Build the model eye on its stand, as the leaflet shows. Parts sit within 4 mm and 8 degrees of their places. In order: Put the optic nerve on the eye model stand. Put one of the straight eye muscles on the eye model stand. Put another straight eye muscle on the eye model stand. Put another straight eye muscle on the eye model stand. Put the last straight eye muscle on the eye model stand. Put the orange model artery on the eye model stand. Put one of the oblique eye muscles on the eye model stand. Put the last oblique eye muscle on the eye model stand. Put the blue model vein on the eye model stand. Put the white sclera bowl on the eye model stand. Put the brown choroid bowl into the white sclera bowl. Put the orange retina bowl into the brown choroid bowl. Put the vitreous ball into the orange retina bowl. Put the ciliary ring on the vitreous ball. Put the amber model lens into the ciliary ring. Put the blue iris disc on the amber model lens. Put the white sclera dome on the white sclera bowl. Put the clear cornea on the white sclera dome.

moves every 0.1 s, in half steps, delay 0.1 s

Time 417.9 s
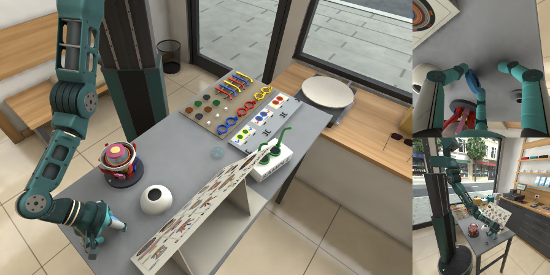C549 R432683321514597518402512515063t500462655i538522652m467519652e417604373

Rt500492501m494503501
Rt500494499m495503500
Rt500497498m495503500
Rt500497498
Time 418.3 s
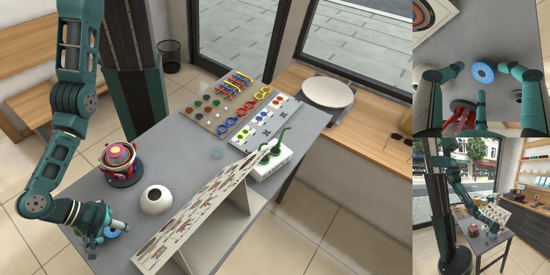C549 R432683321514597518402512515074t500454655i538522652m460523653e417604373

Rt500497498m497502500
Rt500497499
Rt500498499
hold
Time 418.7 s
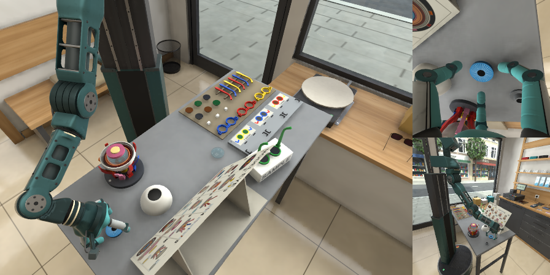C549 R432683321514597518402512515079t500450653i538522652m457525653e417604373

hold
R500482500
R500466500
R500472500
hold
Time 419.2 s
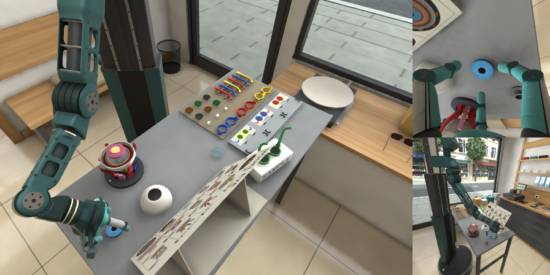C549 R432679321514597518402512514079t500450653i538522652m457525653e417606376

hold
hold
Rt500499500i506504500m499501500
Rt500493500i511506500m494504500
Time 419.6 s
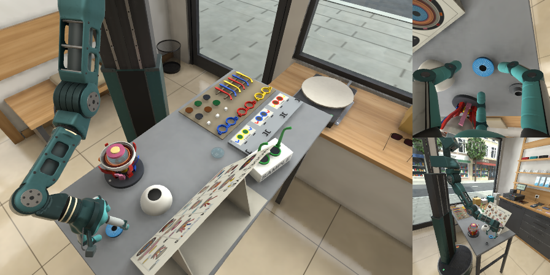C549 R432678321514597518402512515080t500450653i539523652m457525653e417606376

Rt500488500i515508500m489506500
Rt500484500i516509500m486508500
Rt500484500i516509500m485509500
Rt500483500i513508500m486508500
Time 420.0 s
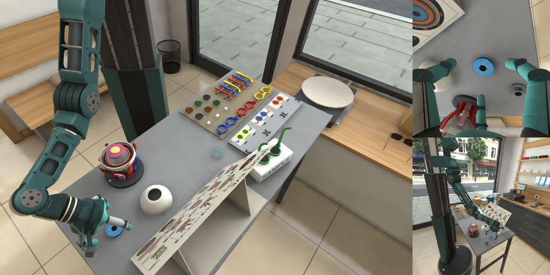C549 R432678321514597518402512515118t500432653i558533653m442533653e417606376

Rt500482499i512507500m488507500
Rt500490500i508505500m491505500
Rt500496500i507504500m493504500
hold
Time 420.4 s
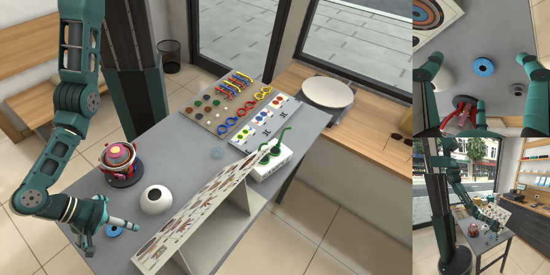C549 R432678321514597518402512515148t500416653i570541653m429541653e417606376

Rt500499500
R500498500500504502500t500510500i494497500m505497500
R502496500497510506500t500513500i489494500m510494500
R502494502492518511500m509495499
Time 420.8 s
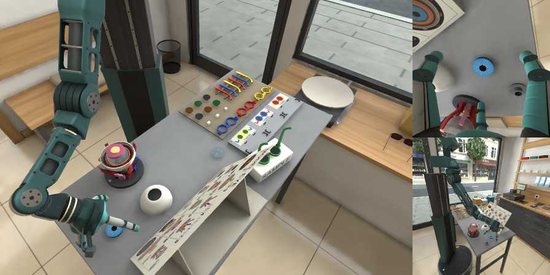C549 R432678321514597518402511517142t500422653i569540653m430540653e418607378

R503490505487526514500t500507499i491495499m508495499
R505488507485532515500t500505499i491495499m509495499
R507490507484534517500t500504500i490494500m510494500
R505502507487528514500t500505500i489494500m510494500
